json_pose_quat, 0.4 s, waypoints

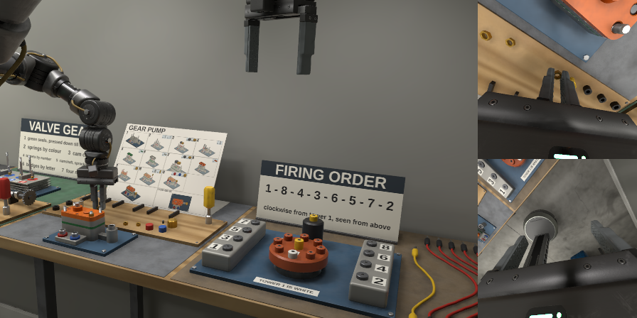R 499 -389 486, 0 0 -100, 0 -100 0, 110. L 464 343 49, 0 0 -100, -76 65 0, 12. Camera 36 -891 484, 60 77 -22, 79 -61 3
{"right": {"position": [0.499, -0.389, 0.486], "rotation": [0.000, -1.000, 0.000, 0.001], "gripper": 0.110}, "left": {"position": [0.464, 0.343, 0.049], "rotation": [0.002, -0.416, 0.909, 0.000], "gripper": 0.012}}

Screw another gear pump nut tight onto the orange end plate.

{"left": {"position": [0.439, 0.332, 0.091], "rotation": [0.002, -0.685, 0.728, -0.001], "gripper": 0.000}}
